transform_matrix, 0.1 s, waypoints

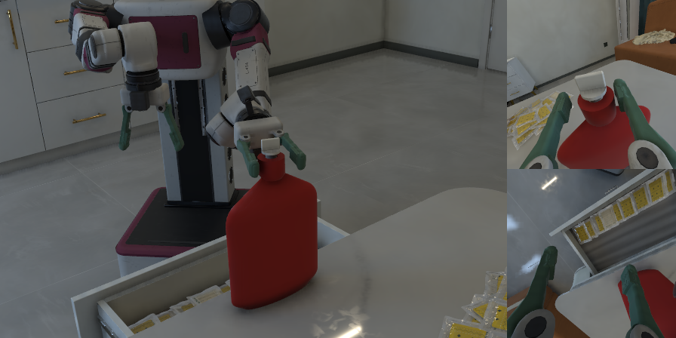R 522 77 693, 0 0 -100, 0 100 0, 100. L 678 352 725, 89 42 -16, 43 -90 0, 68. Camera 1640 479 1151, -90 -16 -41, -15 99 -5
right matrix: -1.000 0.000 -0.001 0.522 0.000 1.000 0.000 0.077 0.001 0.000 -1.000 0.693; gripper: 0.100
left matrix: 0.147 0.427 0.892 0.678 0.071 -0.904 0.421 0.352 0.987 0.002 -0.164 0.725; gripper: 0.068

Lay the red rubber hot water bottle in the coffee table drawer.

right matrix: -1.000 0.000 0.000 0.521 0.000 1.000 0.000 0.077 0.000 0.000 -1.000 0.694
left matrix: 0.011 0.413 0.911 0.679 -0.001 -0.911 0.413 0.346 1.000 -0.006 -0.009 0.715
